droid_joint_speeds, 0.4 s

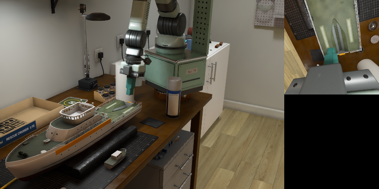R joints -26 34 0 128 -9 8 15, 370 146 146, 16 6 -98, 34 -94 0, 0. Camera 1101 1234 641, -55 -75 -36, -81 58 2

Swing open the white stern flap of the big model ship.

[0.25, 0.13, 0.03, 0.12, -0.16, -0.34, -0.22, 1.00]
